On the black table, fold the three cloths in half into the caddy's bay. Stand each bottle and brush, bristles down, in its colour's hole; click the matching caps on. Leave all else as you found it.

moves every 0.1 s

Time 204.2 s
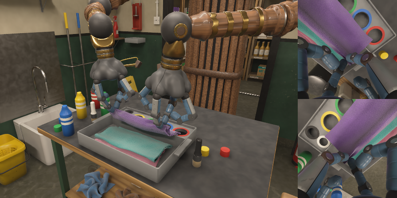C522 R470573424510599493444500417002t500492678i534500632m500514680r466500632e443483530 L513573394490599507556500583002t500509678i535500632m501487680r466500632e621490416

R494508491 L494508492
R493508491 L494508491
R493508491 L494508491
R494508491 L494508491e484496501
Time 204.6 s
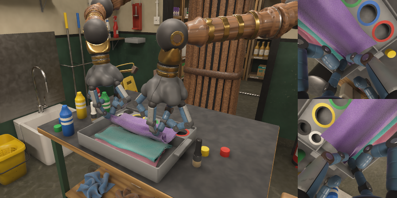C522 R466577420510599493444500417002t500492678i534500632m500514680r466500632e445484526 L510578390490599507556500583002t500509678i535500632m501487680r466500632e616490417

R494508491 L494508491
R494507491 L493507491
R494506491 L494507491
R494505491 L494505491
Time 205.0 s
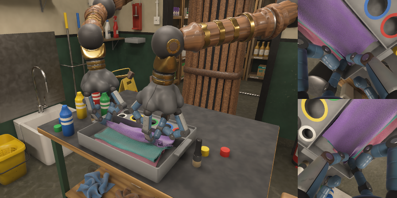C522 R463581415511599493444500417002t500492678i534500632m500514680r466500632e449484522 L507581385490599507556500583002t500509678i535500632m501487680r466500632e611489417

R495505492 L494504492
R494505492 L494504492
R494504492 L495504492
R495503492 L495504492
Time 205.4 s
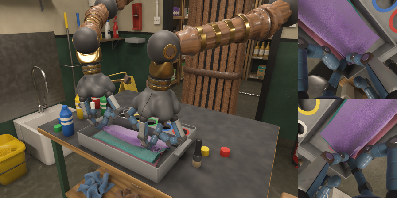C522 R461583411510599493444500417002t500492678i534500632m500514680r466500632e452485517 L504584381490599507556500583002t500509678i535500632m501487680r466500632e605489418

R495503492 L495504492
R494504492 L495503492
R494504492 L494503492
R495503492 L494503492
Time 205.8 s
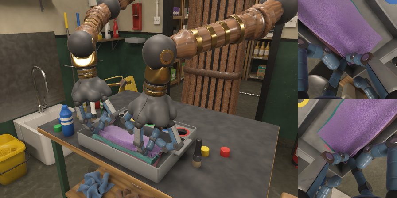C522 R458586407511599493444500417002t500492678i534500632m500514680r466500632e456484513 L502586377490599507556500583002t500509678i535500632m501487680r466500632e599488419

R496502494 L496502494
R497501497 L498501496
R499500499
L500499501
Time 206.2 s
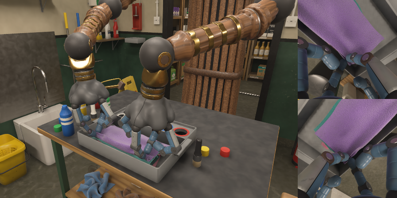C522 R457587405510599493444500417002t500492678i534500632m500514680r466500632e459484510 L500587375490599507556500583002t500509678i535500632m501487680r466500632e596487420

hold
hold
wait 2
R501498502
L502498502
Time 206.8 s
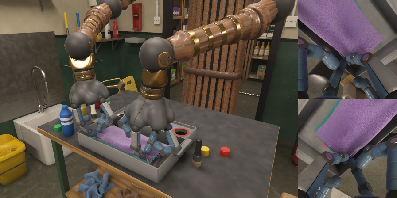C522 R457586405510599493444500417002t500492678i534500632m500514680r466500632e458484510 L500587375490599507556500583002t500509678i535500632m501487680r466500632e596487420

hold
hold
hold
Lt500511502m499494501
hold
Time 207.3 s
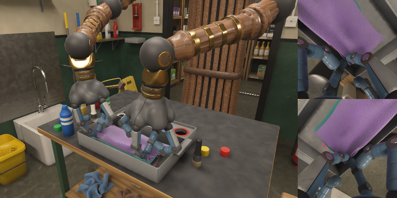C522 R457586405510599493444500417002t500492678i534500632m500514680r466500632e458484510 L501586375490599507556500583004t500511678i535500632m500487679r466500632e596487420

Lt500511502m500495500
Lt500502499m500499499
Lt500498498
Lt500496497
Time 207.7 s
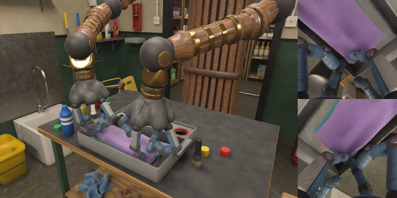C522 R457586405510599493444500417002t500492678i534500632m500514680r466500632e458484510 L501586375490599507556500583016t500519678i535500632m500483679r466500632e596487420

hold
Lt500499499
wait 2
Rt500489502m500506501
hold
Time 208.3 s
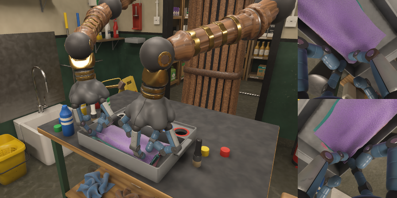C522 R457586405510599493444500417009t500486678i534500632m500515680r466500632e458484510 L501586375490599507556500583014t500516677i535500632m500483679r466500632e596487420

Rt500489502m500505500
Rt500498499m500501499
Rt500502498
Rt500504497
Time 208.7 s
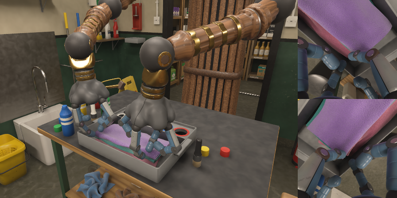C522 R457586405510599493444500417016t500482678i534500632m500517679r466500632e458484510 L500586375490599507556500583014t500516677i535500632m500483679r466500632e596487420

Rt500502498
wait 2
R501495501 L501495501
R501490501e500493495 L501490501
R500485502 L501485501
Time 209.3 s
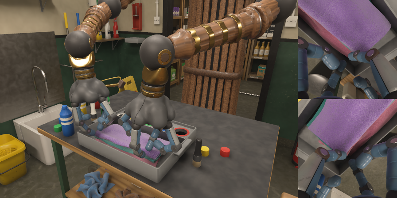C522 R457585405510599493444500417014t500484676i534500632m500517679r466500632e457483510 L500585375490599506556500583014t500516677i535500632m500483679r466500632e597487420

R500482503 L501483502e498491495
R501481503 L502482503
R503481505 L504480504
R506477511 L509477509
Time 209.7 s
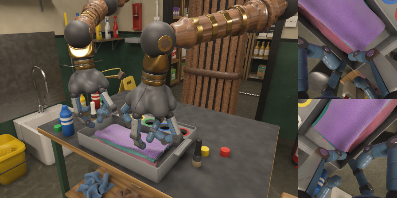C522 R457577406510599493444500417014t500484676i534500632m500517679r466500632e453480513 L501577376490599506556500583014t500516677i535500632m500483679r466500632e601484417

R509474517 L512474515
R511473520e484492517 L515474518
R511475521 L515475518
R509480517 L513480514
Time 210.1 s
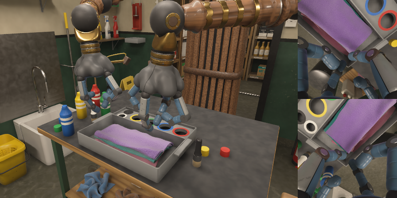C522 R461566414509599492444499417014t500484676i534500632m500517679r466500632e444477522 L507566383490599506556501583014t500516677i535500632m500483679r466500632e613483414

R507487513 L509487510e506496497
R504493506 L505494506e500496498
hold
R501499501 L500499501
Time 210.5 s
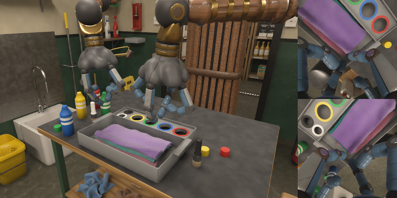C522 R463562417510599493444500417014t500484676i534500632m500517679r466500632e443477525 L509563385490599506556501583014t500516677i535500632m500483679r466500632e616482413

hold
hold
hold
Rt500495503i501500505m500505502r499500505
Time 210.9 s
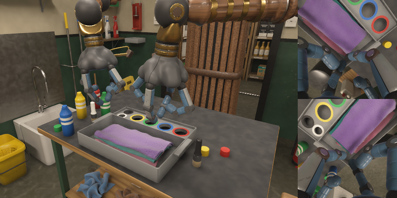C522 R463562417510599493444500417014t500483676i534500632m500517679r466500632e442477525 L509563385490599506556500583014t500516677i535500632m500483679r466500632e616482412

Rt500473509i512500525m500527507r488500525 L501499501
Rt500444511i540500544m500552509r460500544
Rt500428503i560500540m500570503r440500540
Rt500444496i557500521m500563495r443500521
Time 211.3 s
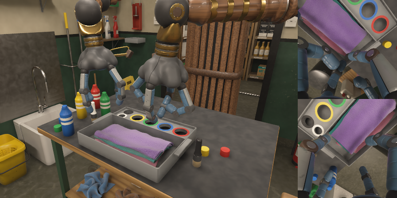C522 R463562417510599493444500417139t500418687i582500680m500577688r418500680e443477525 L509563385490599507556500583014t500516677i535500632m500483679r466500632e616482412

Rt500461491i534500504m500545490r466500504
Rt500480494i519500498r481500498
hold
hold
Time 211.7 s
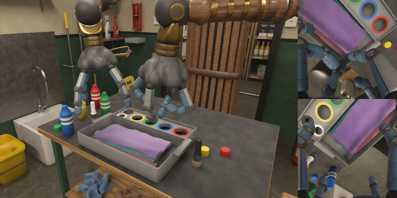C522 R463562417510599493444500417195t500390679i609500679m500609679r391500679e442477525 L509563385490599507556500583014t500516677i535500632m500483679r466500632e616482413

R499499506500498501500t500512500i496500500m500497500r504500500 L503499501500502500500
R498498511500495501500t500517500i489500500m500490500r511500500 L507499500499505499500
R497497516501493502500t500513500i489500500m500488500r511500500 L510499499498508498500
R497497520501491502500t500506499i490500499m500489499r510500499 L512499499498509498500
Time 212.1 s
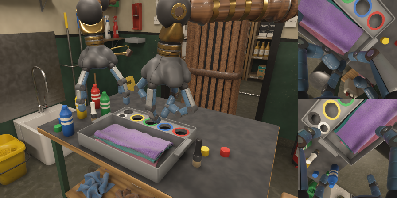C522 R462562422508600495451499413173t500406679i598500679m500598679r402500679e441476528 L512563385492600506563500577014t500516677i535500632m500483679r466500632e617482412

R496498521501490503500t500503499i490500499m500489499r510500499 L514499498498510498500
R496498521502489503500t500503500i489500500m500489500r511500500 L514499498498511498500
R496497522502489503500t500505500i488500500m500488500r512500500e493493508 L513499498498511498500
R496498522501490502500t500507500i488500500m500487500r512500500e492493510 L514500498498510498500
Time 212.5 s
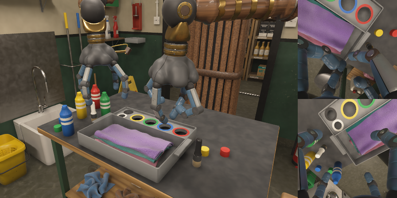C522 R460561431504600497466499406154t500411679i584500679m500584679r416500679e437475534 L518563384496600503575501566014t500516677i535500632m500483679r466500632e620480411

R495498522501490502500t500508500i489500500m500488500r511500500 L514499498498510498500
R496498522502490503500t500508500i488500500m500488500r512500500 L513499499498510498500
R496498521502490503500t500508500i488500500m500488500r512500500 L513500499498510498500
R496500521502490502500t500508500i488500500m500488500r512500500 L514501499498510498500e504494497
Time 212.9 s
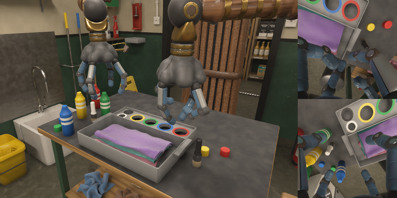C522 R457561440501600499481499402129t500421679i570500679m500569679r430500679e433472540 L524563383499600501584500554014t500516677i535500632m500483679r466500632e624479410

R497501522501490501500t500509500i488500500m500488500r512500500 L514501499499510499500
R496502522500490500500t500509500i488500500m500488500r512500500 L515501499500510499500
R496503522500490500500t500511500i488500500m500488500r512500500 L516502499500510500500
R496503521500490500500t500512500i488500500m500488500r512500500 L516502499500510500500
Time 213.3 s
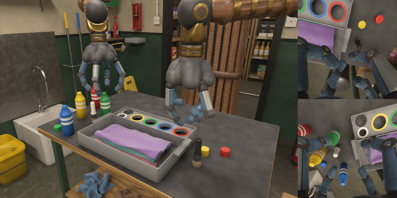C522 R455562450500600499497499400102t500434679i556500679m500555679r444500679e430472549 L530564382500600500592500540014t500516677i535500632m500483679r466500632e630478409

R496503521501490500500t500512500i488500500m500488500r512500500 L516503499500510500500
R496504521501490500500t500512500i494500500m500495500r506500500e495496513 L515502498500510500500
R496504521500490500500t500512500i495500500m500495500r505500500 L514503499500510500500
R496504521500491500500t500513500i496500500m500496500r504500500 L514503499500509500500
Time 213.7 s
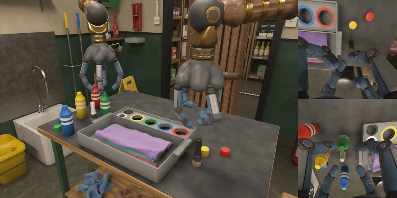C522 R453564458500600499512499401078t500449679i547500679m500546679r453500679e427471557 L537566381500600500597500525014t500516677i535500632m500483679r466500632e636478410

R497503517500493500500t500503499i493500499m500494499r507500499 L512502500500507500500
R498502512501495500500t500509497i482500495m500483495r518500495 L509501500500505500500
R500501506501497500500t500502499i498500499m500498499r502500499 L505500500500503500500e498496498
Rt500509498i492500497m500492497r508500497
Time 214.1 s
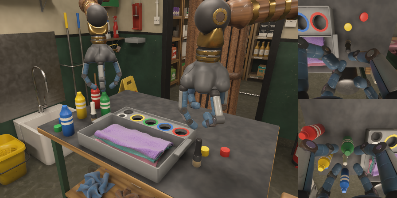C522 R452565463500600500519500402060t500457677i536500677m500537676r463500677e426471561 L540566381500600500598500519014t500516677i535500632m500483679r466500632e639477409

Rt500499502i509500503m500508503r491500503
R501499501i507500502r493500502
Lt500501500i500500501m500499500
Lt500514505i504500513m500486504r496500513
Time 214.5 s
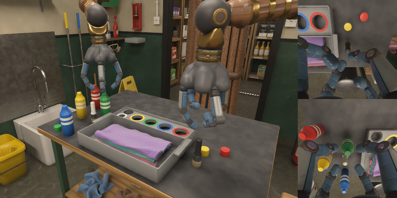C522 R452565463500600500519500402067t500456679i543500679m500543679r457500679e426471561 L540566381500600500598500519015t500517677i535500633m500482679r466500633e639477409

Lt500541511i524500537m500456509r476500537
Lt500562509i555500545m500427505r444500546
Lt500565500i568500530m500427497r432500530
Lt500550493m500451493
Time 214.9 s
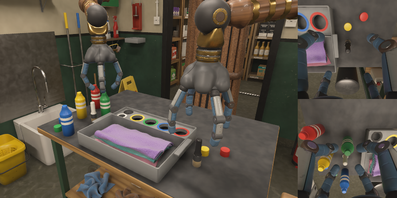C522 R452565463500600500519500402067t500456679i544500679m500543679r456500679e426471561 L540566380500600500598500519159t500588686i595500681m500409685r405500681e639477409

Lt500531492m500473492
Lt500516495i508500499r491500499
hold
Lt500503499
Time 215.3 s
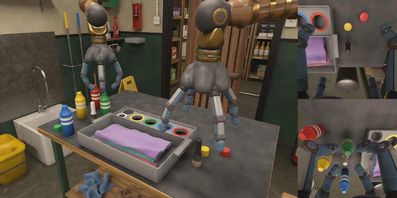C522 R452565463500600500519500402067t500456679i544500679m500543679r456500679e426471561 L540566381500600500598500519195t500610679i610500679m500391679r390500679e639477409

hold
R500500501 L500500501t500489500i495500500m500504500r505500500
R500502501 L501501501t500486500i490500500m500510500r511500500
R501504501 L501503500i489500500m500512500r511500500
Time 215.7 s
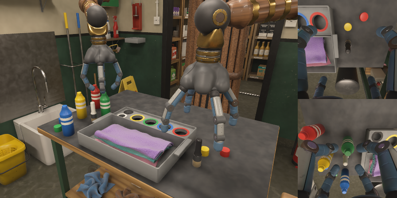C522 R452566463500600500519500402067t500456679i544500679m500543679r456500679e426471561 L540567381500600500598500519181t500599679i602500679m500398679r398500679e639477409

R502506501 L501505500t500493499i490500499m500511499r510500499
R502508502 L501507500t500495500i490500500m500511500r511500500
R501509502 L501508500t500495500i489500500m500511500r511500500
R500509501 L501507500t500495500i488500500m500512500r512500500
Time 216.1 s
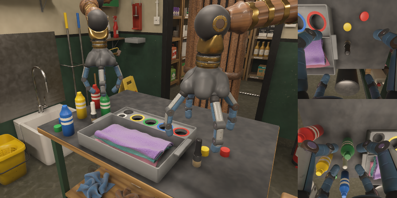C522 R452570463500600500519500402067t500456679i544500679m500543679r456500679e427473561 L540570380500600500598500519160t500592679i589500679m500412679r411500679e638479410

R501509501 L501507500t500493500i489500500m500512500r511500500
R501509501 L501508501t500493500i489500500m500512500r511500500
R501508501e502503496 L501509501t500492500i488500500m500512500r512500500
R501508501e502502495 L500509501t500492500i488500500m500512500r512500500
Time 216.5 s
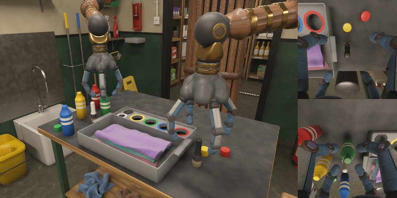C522 R452574463500600500519500402067t500456679i544500679m500543679r456500679e428475561 L540574380500600500598500519136t500583679i575500679m500427679r425500679e638481411

R501508501 L500508501t500491500i488500500m500512500r512500500
R501509500 L501508501t500491500i488500500m500512500r512500500
R500508500 L501509501t500491500i488500500m500512500r512500500
R500508501 L501509501t500490500i488500500m500512500r512500500
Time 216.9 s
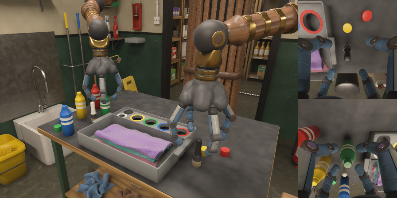C522 R452578463500600500519500402067t500456679i544500679m500543679r456500679e429477560 L540579380500600500598500519110t500571679i561500679m500441679r440500679e637483412

R501508501 L501509501t500488500i488500500m500512500r512500500
R501508501 L501508500t500488500i487500500m500512500r513500500
R501506501 L501506501t500488500i487500500m500512500r513500500
R501503501 L501503501t500488500i487500500m500512500r513500500
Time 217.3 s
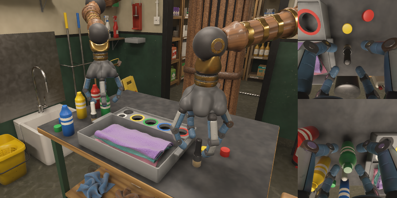C522 R452582463500600500519500402067t500456679i544500679m500543679r456500679e430479560 L540582380500600500598500519081t500556679i545500679m500456679r455500679e636484413

L501501501t500488500i487500500m500513500r513500500
Lt500488500i487500500m500513500r513500500
Lt500488500i494500500m500506500r506500500
Lt500488500i494500500m500505500r506500500
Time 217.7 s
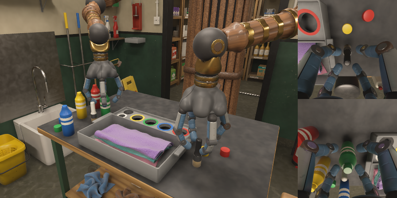C522 R452582463500600500519500402067t500456679i544500679m500543679r456500679e430479560 L540582380500600500598500519053t500540679i533500679m500468679r467500679e636485413

Lt500488500
Lt500497498i492500497m500508497r508500497
Lt500499499i498500499m500501499r501500499
Rt500504500i497500500m500496500r503500500 Lt500496500i497500500m500503500r503500500
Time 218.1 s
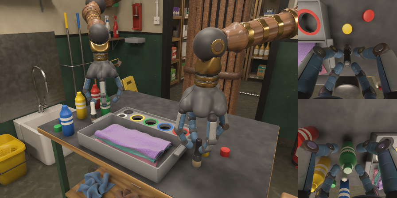C522 R452582463500600500519500402067t500456679i543500679m500543679r456500679e430479560 L540582380500600500598500519042t500534678i528500678m500472678r472500678e636485413

Rt500506500i496500500m500495500r504500500 Lt500498501i497500501m500502501r503500501
Ri496500500m500495500r504500500 Lt500497501
Rt500506500i495500500m500495500r504500500 Lt500496500i495500500m500505500r505500500
Rt500505500i496500500m500495500r504500500 Lt500495500i495500500m500505500r505500500
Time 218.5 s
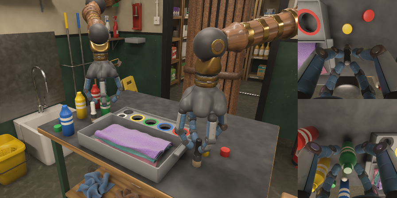C522 R452582463500600500519500402054t500464679i538500679m500537679r461500679e430479560 L540582380500600500598500519033t500529679i524500679m500476679r476500679e636485413

Rt500505500i495500500m500495500r504500500 Lt500495500i495500500m500505500r505500500
Rt500506500i495500500m500495500r505500500 Lt500495500i494500500m500505500r505500500
Rt500505500i495500500m500495500r505500500 Lt500495500i494500500m500505500r506500500
Rt500506500i495500500m500494500r505500500 Lt500495500i494500500m500505500r506500500
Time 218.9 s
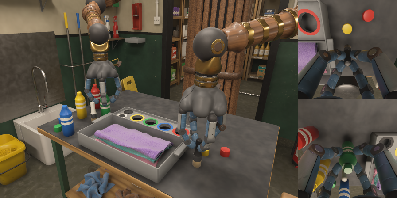C522 R452582463500600500519500402042t500470679i533500679m500531679r467500679e430479560 L540582380500600500598500519021t500522679i518500680m500481679r482500679e636485413

Rt500503500i495500500m500494500r505500500 Lt500495500i494500500m500505500r506500500
Rt500500499i495500500m500499499r505500500 Lt500495500i499500499m500506500r501500499
Ri500500499r505500500 Lt500495500m500501500
Ri501500499m500500499r502500500 Lt500498499i493500497m500505498r507500497
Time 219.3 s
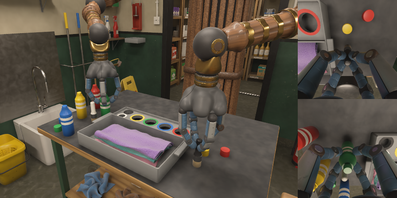C522 R452582463500600500519500402042t500470679i531500679m500531679r471500679e430479560 L540582380500600500598500519014t500518680i518500680m500484680r483500680e636485413

R501500500t500506498i494500498m500492498r504500498 Lt500496497i487500495m500509495r512500495
Rt500509497i488500496m500488496r507500496 Lt500493495i484500492m500514492r516500493
Rt500510497i486500495m500486495r510500495 Li485500492
Rt500508497i489500496m500488495r509500496 Lm500512493
Rt500506498i492499497m501490496r507500497 Lr514500492
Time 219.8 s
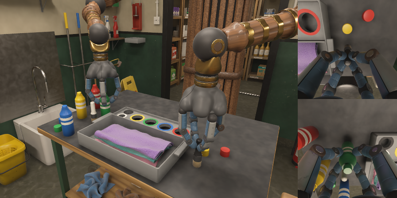C522 R452582463500600500519500402038t500472679i530501679m499529679r471500679e430479560 L540582380500600500598500519013t500518678i516500680m500485679r484500680e636485413

hold
hold
R501495501
R501489501
R500482501
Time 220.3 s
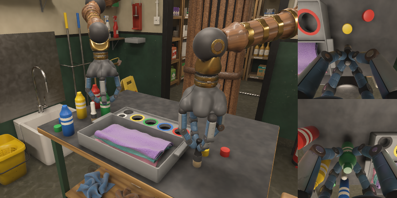C522 R452580463500600500519500402038t500471679i530500679m500529679r471500679e429478560 L540582380500600500598500519013t500518678i516500680m500485679r484500680e636485413

R500477501e495488499
R501475501t500507497i490500496e495487498
R501475501t500508496i489500495m501489495r509501496e495487498
R502476500t500509496i488500495m501488495r510501495
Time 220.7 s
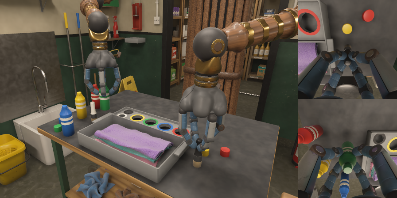C522 R453570463500600500519500402038t500471679i530500679m500529679r471500679e427473561 L540582380500600500598500519013t500518678i516500680m500485679r484500680e636485413

R504477498m501487494
R514482492r510500495
R523488486i488499494
R530493482e507502472
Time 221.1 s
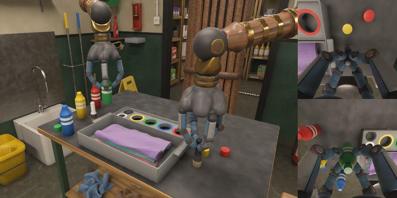C522 R458562459500600500519500402038t500472679i530500679m500529679r472500678e427470557 L540582380500600500598500519013t500518678i516500680m500485679r484500680e636485413

R533497481e508502470
R534499480e510504470
R533499481e512506470
R532498481e513506470
